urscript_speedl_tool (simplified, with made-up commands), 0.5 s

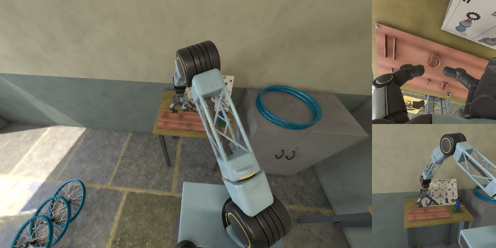R -44 816 748, -1 100 0, 99 1 16, 41, tips 0 -33 158, 30 125 157, 0 31 160, -30 125 157. Camera 867, 0 79 61, 100 0 0

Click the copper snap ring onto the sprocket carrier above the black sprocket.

speedl(in_tool([-0.002, 0.000, 0.058, 0.00, 0.00, 0.00]), a=5)
rq_move(187)
set_thumb([0.000, 0.000, 0.000])
set_index([0.000, 0.000, 0.000])
set_middle([0.000, 0.000, 0.000])
set_ring([0.000, 0.000, 0.000])
